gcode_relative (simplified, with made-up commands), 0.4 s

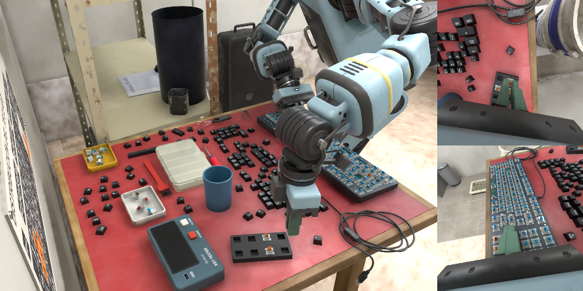R 191 313 784, -25 71 -65, 92 38 6, 0. L 339 732 814, 1 -1 -100, 0 100 -1, 6. Base. Camera 514 1258 1346, -6 -84 -54, -100 9 -2

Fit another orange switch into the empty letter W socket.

T2 G91 G1 X-63.1 Y-55.7 Z12.5 A-0.4 B-2.7 C7.1 S0.0
